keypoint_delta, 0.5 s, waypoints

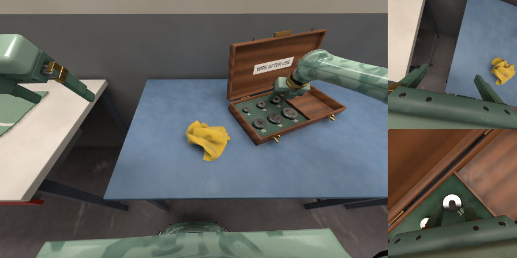R 382 391 472, 6 93 36, 99 0 -15, 41. L -291 182 228, -1 94 34, 100 0 4, 110. Base. Camera 444, 0 80 60, 100 0 0

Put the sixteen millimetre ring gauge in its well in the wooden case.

R500507499490500502510500499 L500500500 B500500500
